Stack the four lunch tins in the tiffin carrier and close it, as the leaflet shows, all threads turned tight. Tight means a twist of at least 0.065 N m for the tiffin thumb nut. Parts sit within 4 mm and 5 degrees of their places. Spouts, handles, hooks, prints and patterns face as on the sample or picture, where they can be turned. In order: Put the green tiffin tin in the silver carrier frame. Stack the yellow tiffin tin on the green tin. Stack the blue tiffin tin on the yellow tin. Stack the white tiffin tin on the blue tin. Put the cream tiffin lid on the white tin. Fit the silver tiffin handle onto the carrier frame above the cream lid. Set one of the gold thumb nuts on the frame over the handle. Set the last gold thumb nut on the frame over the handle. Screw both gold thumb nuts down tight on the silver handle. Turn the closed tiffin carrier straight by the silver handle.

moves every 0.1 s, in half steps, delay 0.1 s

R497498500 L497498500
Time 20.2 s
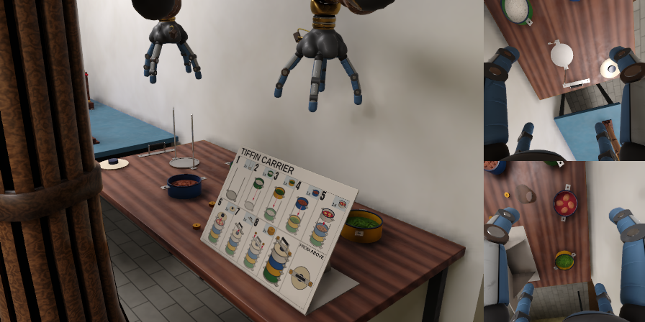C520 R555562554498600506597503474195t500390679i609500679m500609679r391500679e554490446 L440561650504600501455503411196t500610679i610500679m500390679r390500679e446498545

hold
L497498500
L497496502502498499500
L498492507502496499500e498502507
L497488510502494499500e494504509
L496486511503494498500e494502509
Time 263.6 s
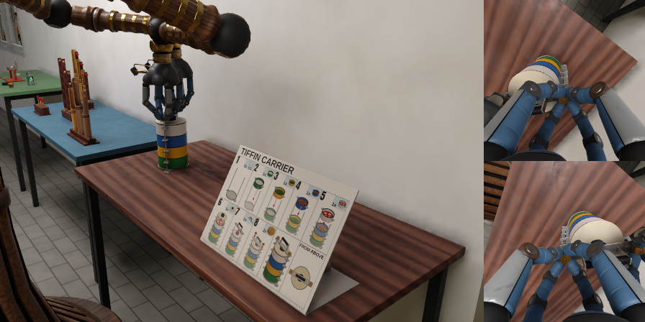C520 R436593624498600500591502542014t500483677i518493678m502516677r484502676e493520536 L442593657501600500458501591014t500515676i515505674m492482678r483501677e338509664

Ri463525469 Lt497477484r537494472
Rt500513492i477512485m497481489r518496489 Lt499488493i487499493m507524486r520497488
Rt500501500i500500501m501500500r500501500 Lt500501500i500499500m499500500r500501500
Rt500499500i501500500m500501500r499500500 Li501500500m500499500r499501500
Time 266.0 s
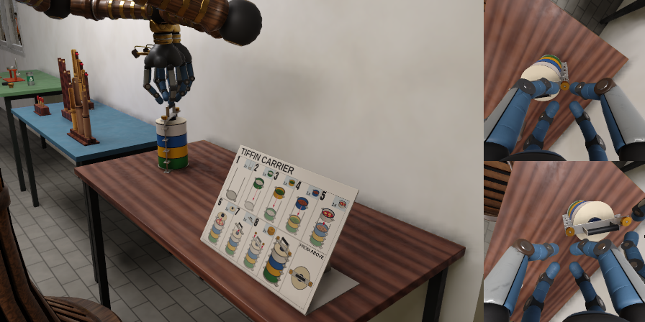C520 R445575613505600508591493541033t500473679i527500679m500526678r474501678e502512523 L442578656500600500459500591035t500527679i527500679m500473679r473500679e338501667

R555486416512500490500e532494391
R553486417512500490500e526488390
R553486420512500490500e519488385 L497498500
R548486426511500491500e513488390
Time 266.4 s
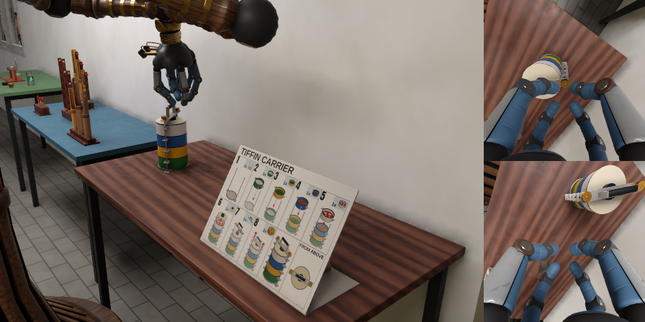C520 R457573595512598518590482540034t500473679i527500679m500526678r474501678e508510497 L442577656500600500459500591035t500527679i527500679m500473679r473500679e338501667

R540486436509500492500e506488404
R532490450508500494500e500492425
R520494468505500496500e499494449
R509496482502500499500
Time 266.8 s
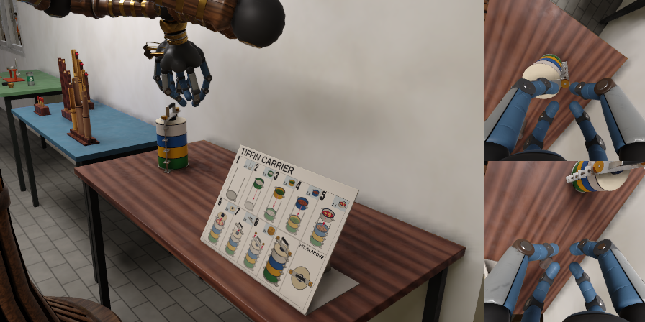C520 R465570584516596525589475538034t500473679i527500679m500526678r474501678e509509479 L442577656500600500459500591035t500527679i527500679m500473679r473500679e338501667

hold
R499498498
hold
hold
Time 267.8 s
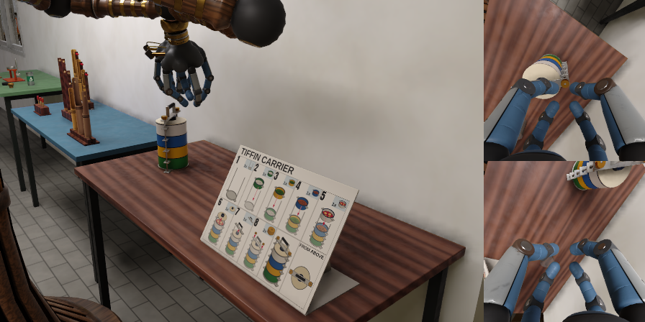C520 R466570584516596525589475538034t500473679i527500679m500526678r474501678e509508478 L441577656500600500459500591035t500527679i527500679m500473679r473500679e337501667

hold
L497498497500504497500t500505500i505500500m500495500r495500500
L496496493499508493500t500511500i511500500m500490500r489500500
L494496489498510491500t500516499i516500500m500485499r484500500
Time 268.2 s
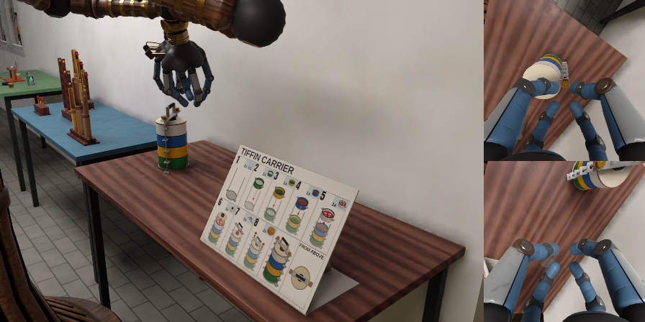C520 R466570583516596525589475538034t500473679i527500679m500526678r474501678e509508478 L441577656501600500461501592040t500530679i529500679m500471679r471500678e336501667

L493494488498512488500t500517500i518500501m500482500r482500501
L493494488498514488500t500517500i519500500m500481500r482500500
L493494488498514488500t500512500r487500500
L493494488500514487500m500492500
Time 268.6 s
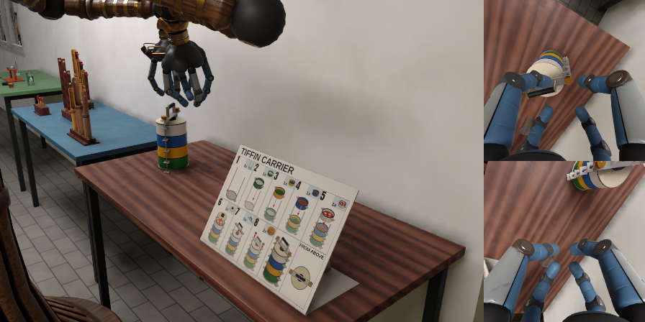C520 R465570583516596525589475538034t500473679i527500679m500526678r474501678e509508478 L441576654508600498469504595076t500548679i547500679m500453679r453500679e331503668

L495494488500514487500
L494496487500512487500
L494496487500512487500
L491496486500514487500
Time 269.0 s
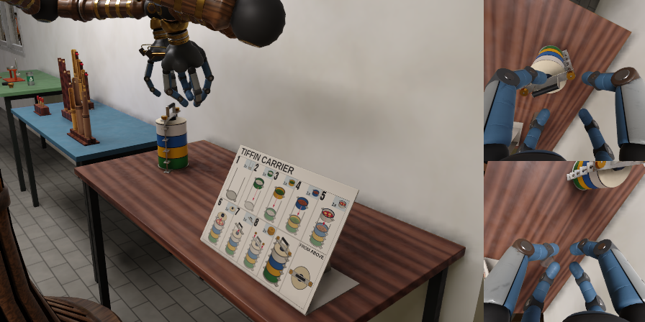C520 R466570583516596525589475538034t500473679i527500679m500526678r474501678e509508477 L441575651517598497479506598091t500555679i555500679m500445679r445500679e325505669

L493494488500514487500
L494494487500514487500
L494496487501512489500e477506501
L494496487503512487500
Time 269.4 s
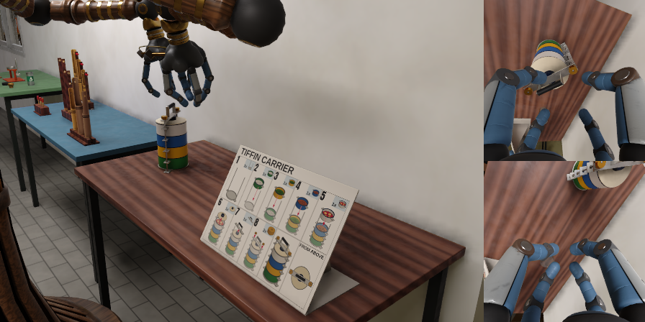C520 R465570584516596525589475538034t500473679i527500679m500526678r474501678e509508478 L440574648527596495491508599091t500555679i555500679m500445679r445500679e317508669

L493494488503514487500
L494494487501514486500
L493496488501512486500
L494496487503512487500
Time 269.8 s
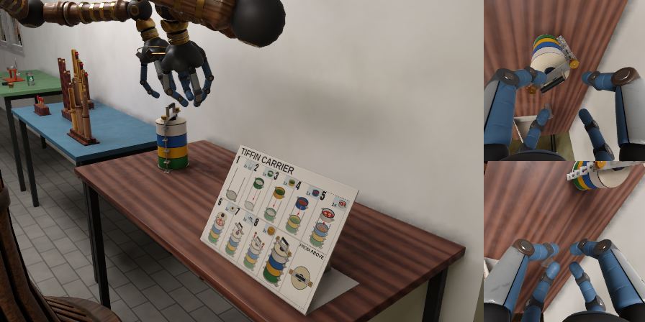C520 R466570583516596525589475538034t500473679i527500679m500526678r474501678e509508478 L439574645535594494501506600091t500555679i555500679m500445679r445500679e312510668

L494494487503512487500
L494496487503514487500
L494498487503512487500
L494502487503512487500
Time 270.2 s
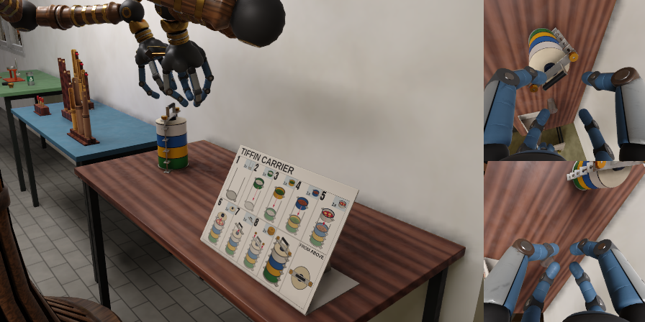C520 R465570584516596525589475538034t500473679i527500679m500526678r474501678e509508478 L439573642544590492512503599091t500555679i555500679m500445679r445500679e305514667

L494510489504510489500
L495520494502506493500
L497530497
L499534498
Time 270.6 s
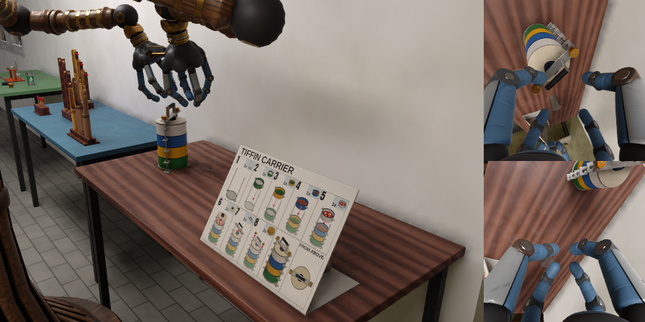C520 R465570584516596525589475538034t500473679i527500679m500526678r474501678e509508478 L438576641549587491518500598091t500555679i555500679m500445679r445500679e301518665

L499534498
L497532500
L497528500
L496524498502500499500
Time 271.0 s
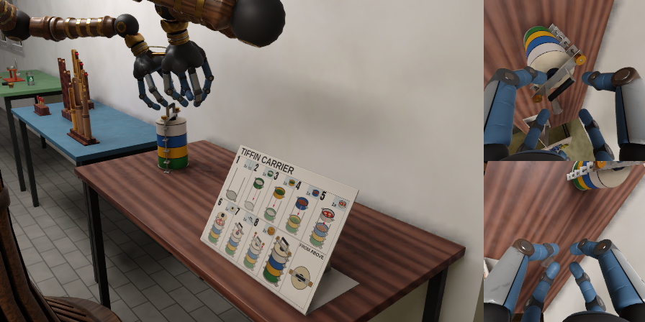C520 R466570584516596525589475538034t500473679i527500679m500526678r474501678e509508478 L438583641549587490518501598091t500555679i555500679m500445679r445500679e301521664

L497518497
L499508498
hold
hold
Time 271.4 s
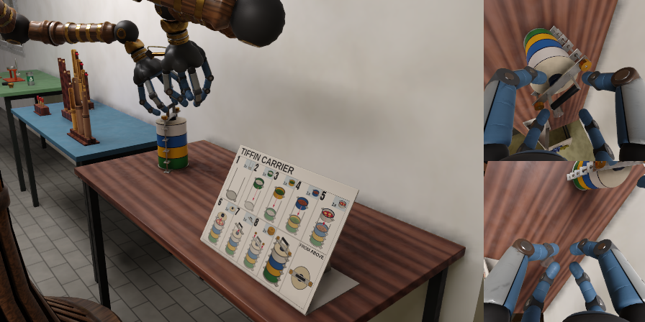C520 R465570584516596525589475538034t500473679i527500679m500526678r474501678e509508478 L438587641549587491518500598091t500555679i555500679m500445679r445500679e300524663

Lt500498500i498500500m500503500r503500500
Lt500492500i492500500m500509500r508500500
Lt500488500i488500500m500512500r512500500
Lt500488500i488500500m500512500r512500500
L497500500t500488500i488500500m500513500r512500500
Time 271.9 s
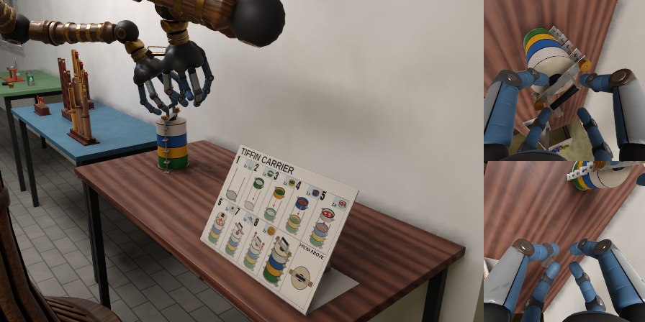C520 R465570584516596525589475538034t500473679i527500679m500526678r474501678e509508478 L438587641549587491518500598076t500548679i549500679m500452679r452500679e301524663

Lt500488500i488500500m500513500r512500500
Lt500501500i488500500m500500499r512500500
Lt500492497i493500497m500513495r507500497
Lt500479490i479500488m500531485r521500488
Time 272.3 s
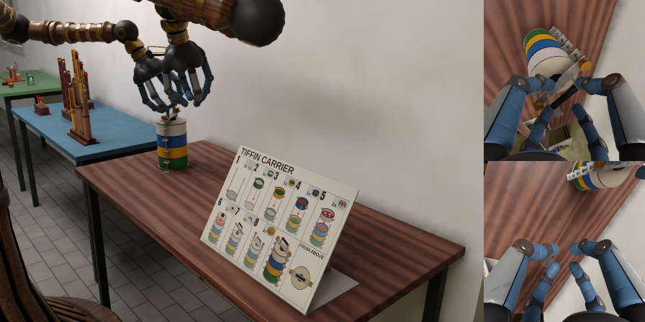C520 R465570583516596525589475538034t500473679i527500679m500526678r474501678e509508478 L438587641549587491518500598065t500541681i534500679m500457681r466500679e300524663

Lt500468483i467500477m500546474r533500477
L497498497t500466481i469500479m501549471r531500478
L497492497t500465481i482500488m501550470r518500488
L499486498t500466482i493500497m500551470r509500496
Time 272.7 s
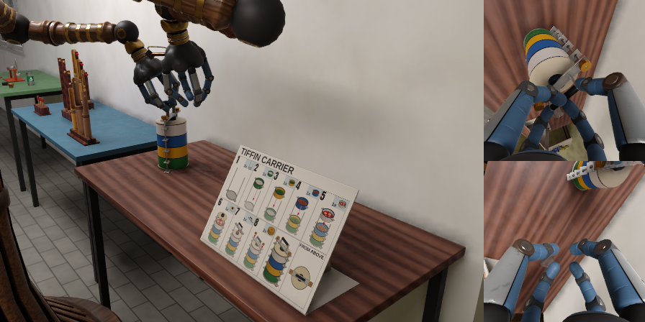C520 R465570584516596525589475538034t500473679i527500679m500526678r474501678e509508478 L438587640549587491518500598062t500539678i507500662m500458679r493500663e300524663

L499480498
L497476500i492500496e504484507
L497478500
hold
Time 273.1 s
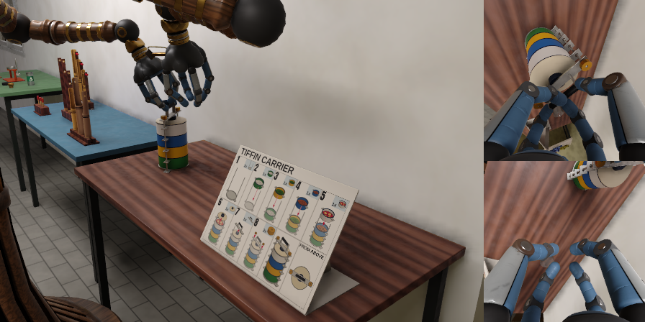C520 R466570584516596525589475538034t500473679i527500679m500526678r474501678e509508478 L438586640548587490518501598062t500540679i508500664m504458679r493500665e301523663

hold
L496486498
hold
L493476501
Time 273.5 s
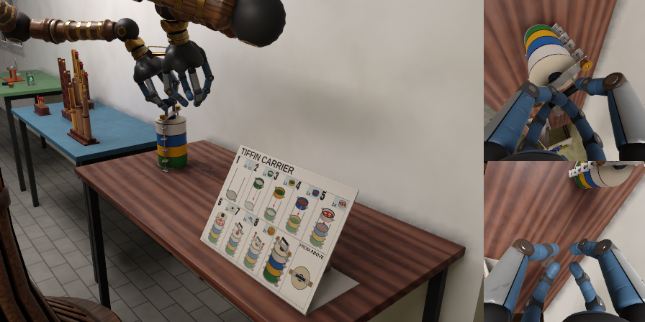C520 R466570584516596525589475538034t500473679i527500679m500526678r474501678e509508477 L439585640549587491518500598062t500540679i507500664m506458679r493500665e301522663

L494476499502496499500
L497482500502490499500
L501490502502484499500
L505488503500478500500
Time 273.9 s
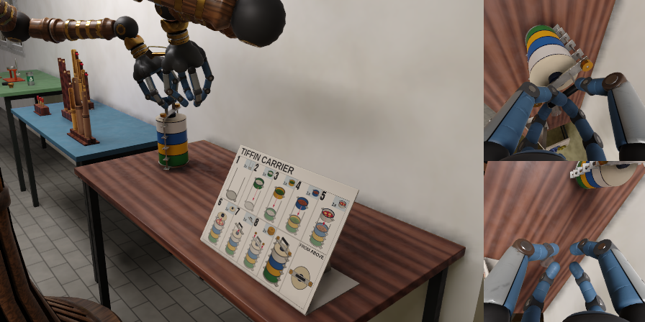C520 R465570584516596525589475538034t500473679i527500679m500526678r474501678e509508477 L439584641549587493513500599062t500540679i507500664m506458679r493500665e301523663

L507486502502472499500
L507486502502468499500
L510488502502466499500
L510488502502466499500
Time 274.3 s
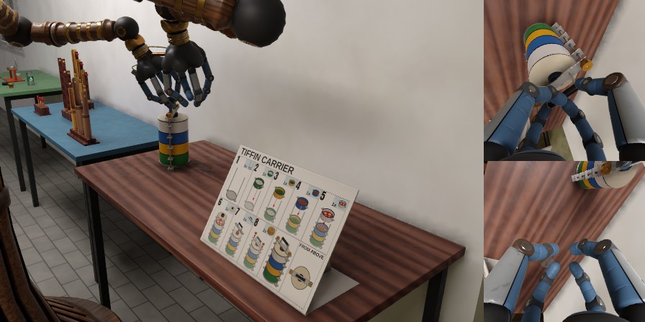C520 R466570584516596525589475538034t500473679i527500679m500526678r474501678e509508478 L441584642550587502495501600062t500540679i507500664m506458679r493500665e303527661

L510488502503466500500
L509488505503466500500
L510488502502466499500
L508488501502468499500
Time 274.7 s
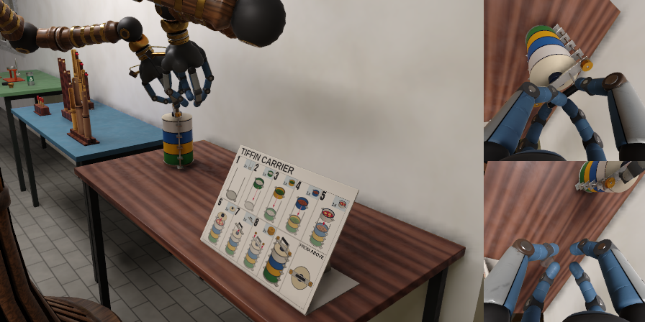C520 R466570584516596525589475538034t500473679i527500679m500526678r474501678e509508478 L444584644547587517466500594062t500540679i507500664m507458679r493500665e311533657

L508486501503472500500
L507486502503474500500
L504488502502478499500
L503488500502482499500
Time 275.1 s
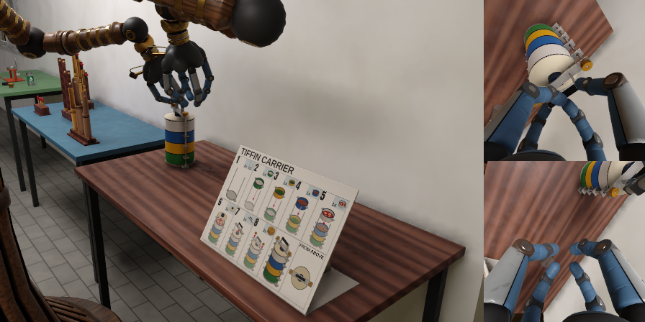C520 R466570584516596525589475538034t500473679i527500679m500526678r474501678e509508478 L447584645542587526447500585062t500540679i507500664m507458680r493500665e318536655

L500488500502488499500
L497492497501492502500
L496496498
L496498498
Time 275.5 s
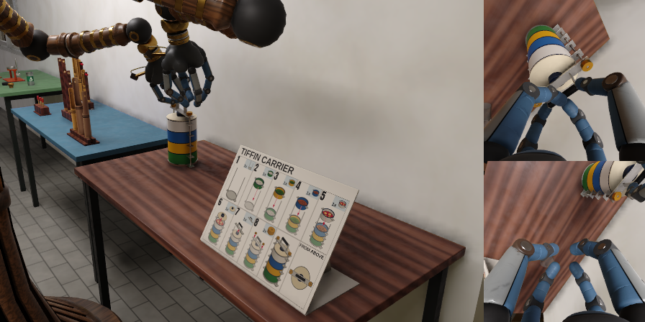C520 R466570584516596525589475538034t500473679i527500679m500526678r474501678e509508477 L448585646540587530440500580062t500540679i507500664m507458680r493500665e321537654

L495498497
L495496497
R497498500 L495498497
hold
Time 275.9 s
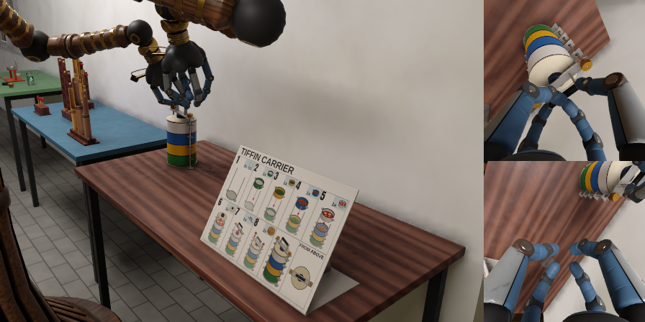C520 R466570584516596525589475538034t500473679i527500679m500526678r474501678e509508478 L448586646540587530440500580062t500540679i507500664m505459679r493500665e320538653

L496496498t500465481i492500494m497550470r510500493
L496494498
hold
hold
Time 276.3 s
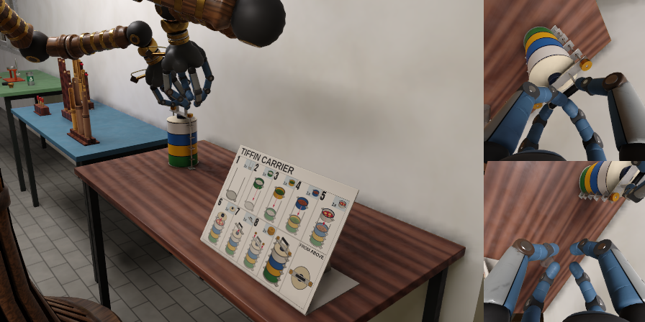C520 R466570584516596525589475538034t500473679i527500679m500526678r474501678e509508478 L448587646540587529440501580062t500540679i507500664m504459679r493500665e320538653

L499504498t500474488i494500496m499537482r507500495
Lt500492498i498500499m500512497r502500499
Lt500501500i501500500m499500500r499500500
Lt500501499i501500500m500499500r499500500
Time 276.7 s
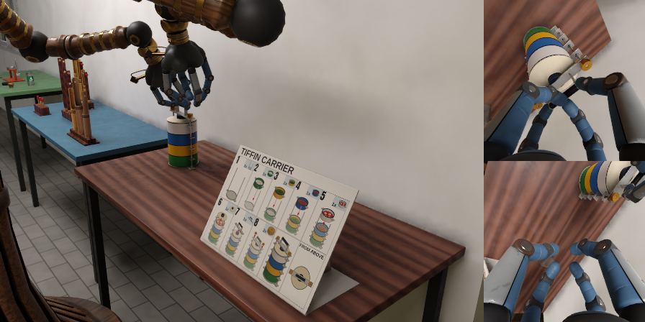C520 R465570583516596525589475538034t500473679i527500679m500526678r474501678e509508478 L448587646540587530440501580065t500542680i508500664m504458680r491500666e320539653

Lt500501499i502500500m500498500r499500500
Lt500501499i503500501m500498500r498500500
Lt500505499i515500506m499495499r488500504
Lt500511500i537500513m498490499r471500510
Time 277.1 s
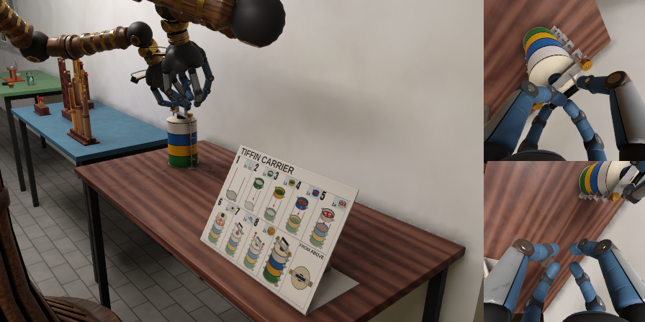C520 R466570584516596525589475538034t500473679i527500679m500526678r474501678e509508478 L448587646540587530440500580069t500544679i508500663m504456680r489500666e320538653

Lt500512500i552500515m497489499r465500511
Lt500506500i533500509m498494500r471500508
Lt500500499i514500503m499499500r482500504
Lt500498500i500500501m499501500r491500502
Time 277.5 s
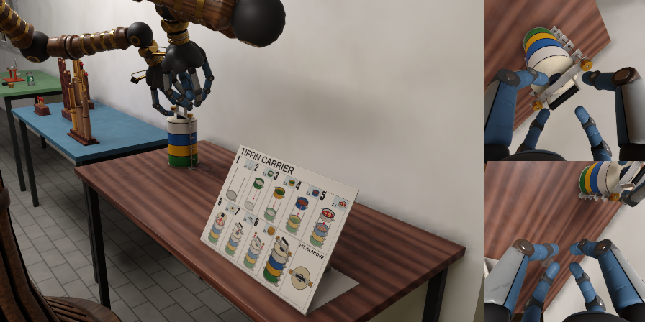C520 R466570584516596525589475538034t500473679i527500679m500526678r474501678e509508478 L448587646540587530440500580090t500555679i554500678m501446679r454500677e320539653

L497496500i499500500r495500501
L497486500e504490507
L497474500e506484511
L497456500e507480512
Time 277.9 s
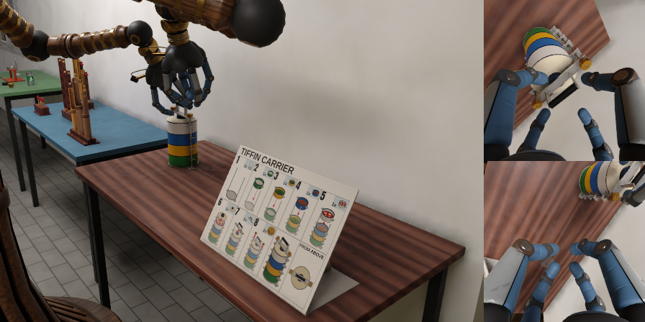C520 R466570584516596525589475538034t500473679i527500679m500526678r474501678e509508478 L448585646540587530440500580088t500553679i553500678m500447679r448500679e321537654

L492444499e506478513
L470438499502500499500e486480514
L446440498503500497500e460486515
L422456500503500497500e432496509
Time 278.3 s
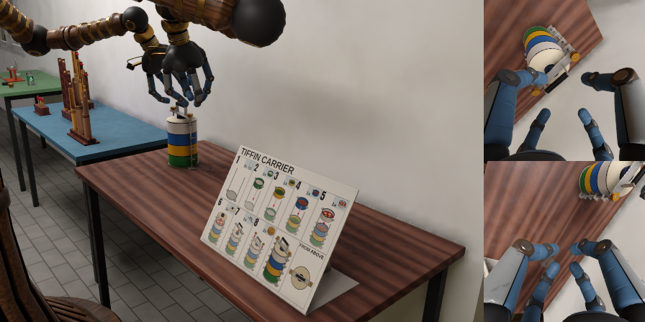C520 R466570584516596525589475538034t500473679i527500679m500526678r474501678e509508478 L444574646540586531440499580088t500553679i553500678m500447679r447500679e320533656

L405474501505500496500e413504502
L401480499505500496500
L402482498503500497500
L415486498503498497500
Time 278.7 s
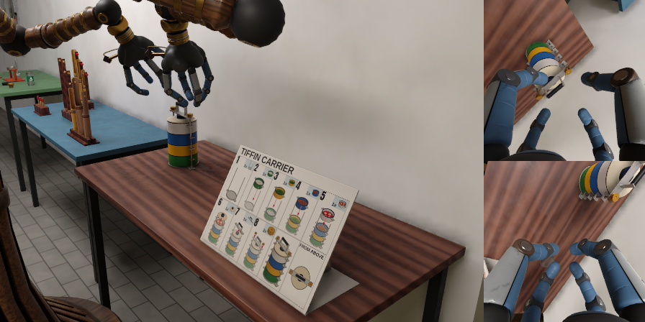C520 R465570584516596525589475538034t500473679i527500679m500526678r474501678e509508478 L424567646543584534440499580088t500553679i553500678m500447679r447500679e302534657

L431488498503498497500
L452492498
L470494499500500500500
L486498499
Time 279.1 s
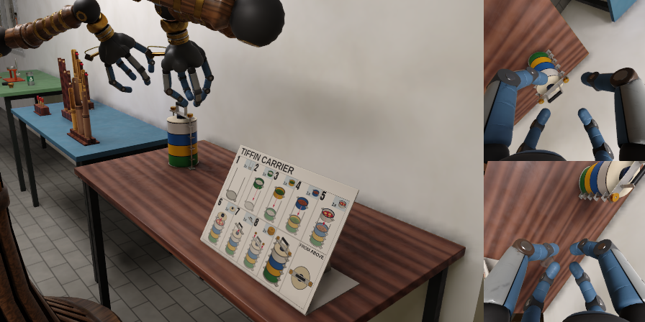C520 R465570584516596525589475538034t500473679i527500679m500526678r474501678e509508478 L411565645545582536439499579088t500553679i553500678m500447679r447500679e285534654

hold
hold
hold
hold
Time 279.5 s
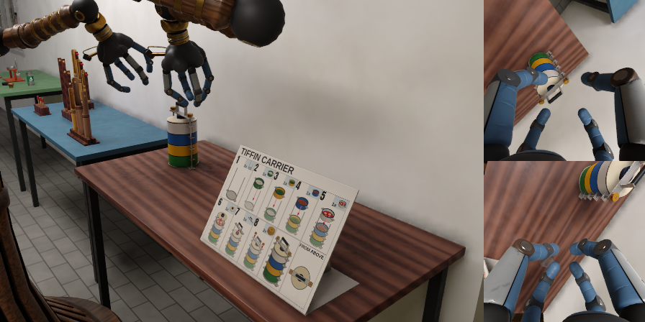C520 R466570584516596525589475538034t500473679i527500679m500526678r474501678e509508478 L410565646545582536439499579088t500553679i553500678m500447679r447500679e284534654

hold
hold
hold
hold
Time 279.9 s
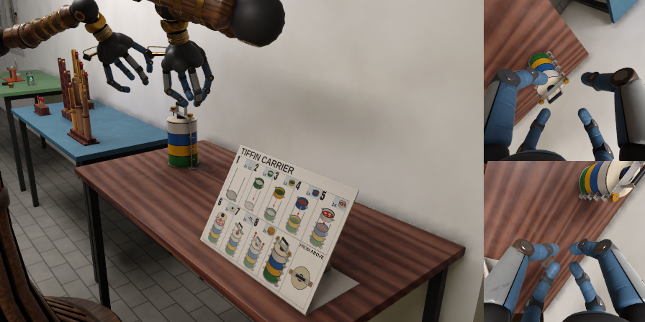C520 R465570584516596525589475538034t500473679i527500679m500526678r474501678e509508478 L410565646545582536439499579088t500553679i553500678m500447679r447500679e284534654

hold
hold
hold
hold
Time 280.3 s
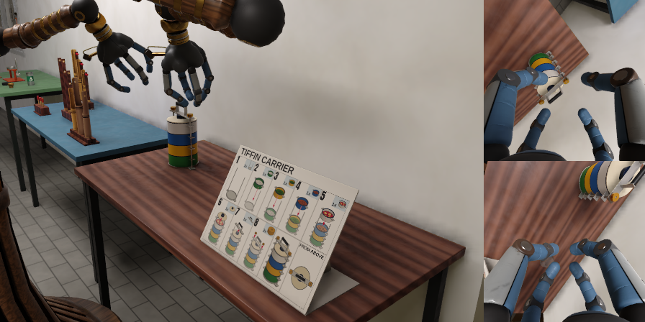C520 R465570584516596525589475538034t500473679i527500679m500526678r474501678e509508478 L410565646545582536439499579088t500553679i553500678m500447679r447500679e284534654

done
